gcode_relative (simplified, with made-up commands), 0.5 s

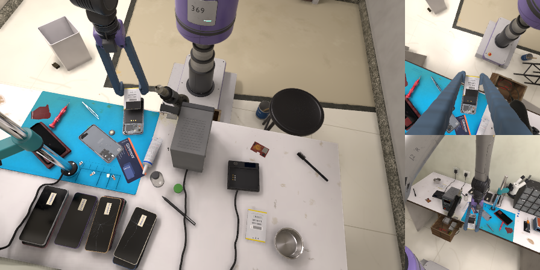R 511 -205 47, -9 -2 -100, -28 96 0, 61. Camera 1032 126 815, -44 -3 -90, -17 98 5

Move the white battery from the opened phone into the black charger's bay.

G91 G1 X0.0 Y0.2 Z6.4 A0.0 B0.0 C0.0 S57.1
